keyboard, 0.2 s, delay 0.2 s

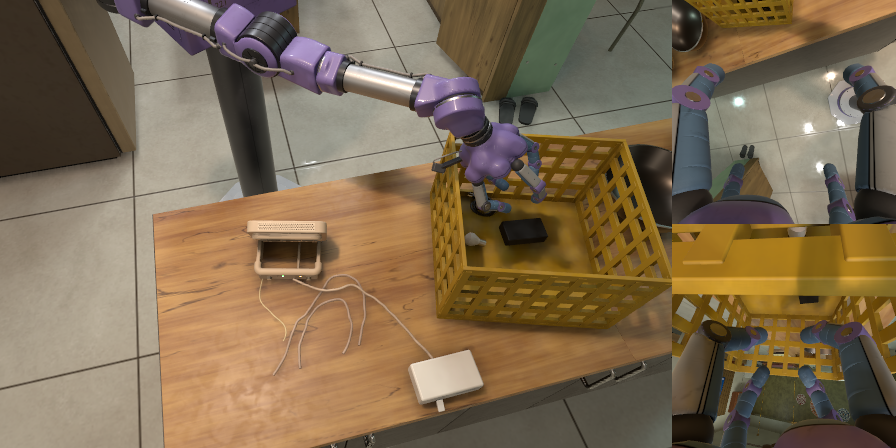R 401 798 590, 65 75 -16, 63 -40 66, 68, tips 0 -44 179, 43 0 179, 0 44 179, -44 0 178. L 210 568 1155, 21 93 -29, -73 -5 -68, 195, tips 0 110 179, 110 0 179, 0 -110 179, -110 0 179. Camera 1902, 2 85 53, 100 -2 0

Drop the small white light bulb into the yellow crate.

R> a18 r28 s5 i2 e4 j4
